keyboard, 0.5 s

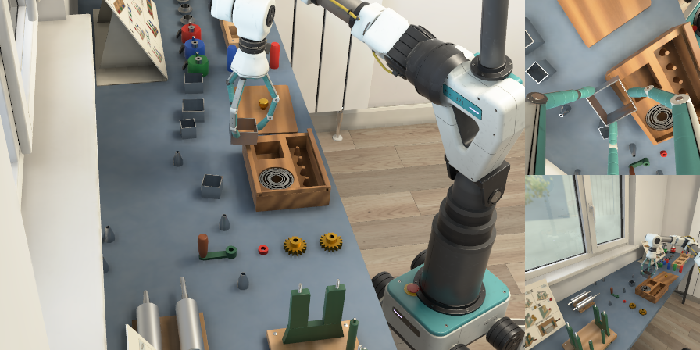R -6 1179 1576, -7 100 -7, 57 -2 -82, 63, tips 0 -39 199, 29 18 199, -34 21 199. Base. Camera 1287, 2 64 76, 100 -3 0

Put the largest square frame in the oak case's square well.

> d38 f6 s9 q2 x14 middle 0 -1 0
